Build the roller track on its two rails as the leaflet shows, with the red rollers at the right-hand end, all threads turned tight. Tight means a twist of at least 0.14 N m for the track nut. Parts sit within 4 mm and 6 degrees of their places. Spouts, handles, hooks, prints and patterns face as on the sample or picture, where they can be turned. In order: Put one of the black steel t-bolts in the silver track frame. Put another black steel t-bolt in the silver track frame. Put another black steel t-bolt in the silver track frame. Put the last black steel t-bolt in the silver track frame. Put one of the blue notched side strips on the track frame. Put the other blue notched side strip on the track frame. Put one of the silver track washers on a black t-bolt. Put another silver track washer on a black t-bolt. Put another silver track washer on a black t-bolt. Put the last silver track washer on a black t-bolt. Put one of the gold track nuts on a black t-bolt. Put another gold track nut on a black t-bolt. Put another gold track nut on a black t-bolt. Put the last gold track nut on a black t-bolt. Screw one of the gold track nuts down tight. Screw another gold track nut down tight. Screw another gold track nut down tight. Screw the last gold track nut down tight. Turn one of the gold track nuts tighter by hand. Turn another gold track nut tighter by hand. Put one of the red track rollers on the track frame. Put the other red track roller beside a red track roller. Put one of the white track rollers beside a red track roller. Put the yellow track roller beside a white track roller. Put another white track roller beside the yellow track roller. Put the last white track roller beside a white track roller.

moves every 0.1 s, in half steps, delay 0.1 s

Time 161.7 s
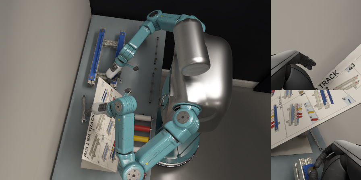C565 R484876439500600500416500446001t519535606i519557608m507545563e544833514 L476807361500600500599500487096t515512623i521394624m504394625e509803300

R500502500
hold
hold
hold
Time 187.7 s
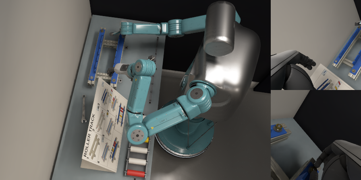C565 R497877521500600500495500600004t517533606i518559608m506544564e571834502 L498807409500600500592500462096t515512623i521394624m504394625e514803342

Ri499506500m500499505
Rt500497501m500499507
Rm500500506
Rm500501505
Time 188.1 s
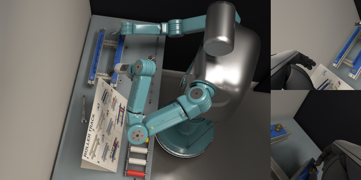C565 R497877521500600500495500600012t517528606i517565608m506543568e571834502 L498807409500600500592500462096t515512623i521394624m504394625e514803342

Rm500501504
Rm500500503
hold
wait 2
Li498500500m500512501
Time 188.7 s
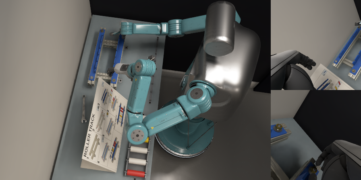C565 R497877521500600500495500600012t517527607i517566608m506543574e571834502 L498807409500600500592500462096t515512623i521394624m504394625e514803342

Li496500500m500543488
Li495500500m501558464
Lm502544455
Li498500500m502520465
